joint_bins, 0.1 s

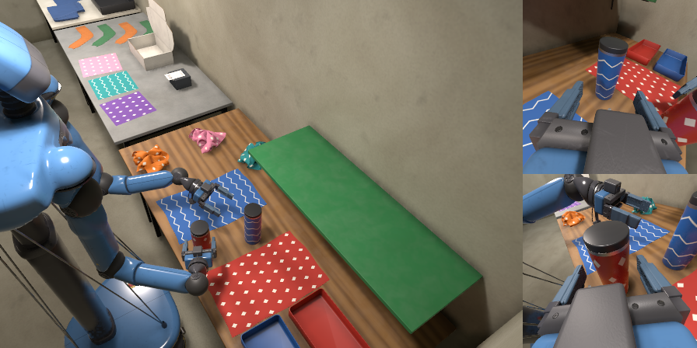R joints 47 -8 108 73 -113 -89, 380 -247 149, 41 85 -33, 90 -43 3, 94. L joints -26 6 94 49 -42 -51, 543 -138 163, 50 -81 -31, -85 -53 0, 94. Torso joints 705. Base. Camera 139 -1033 1348, 38 58 -72, 85 -53 2

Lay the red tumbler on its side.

128 128 129 128 128 128 255 128 128 129 127 128 129 255 121 128 128 128
